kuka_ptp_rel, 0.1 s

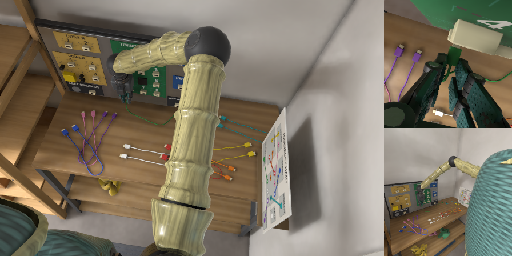R joints 109 23 36 88 -72 -46 71, 843 -170 909, 10 -4 -99, -33 -94 1, 15. Torso joints 760. Camera 34 -214 1954, 49 -17 -85, -21 -98 8

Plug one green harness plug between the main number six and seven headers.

PTP_REL {A1 -0.03, A2 0.10, A3 -0.10, A4 0.02, A5 -0.28, A6 0.55, A7 0.20}
GRIP(0.0)
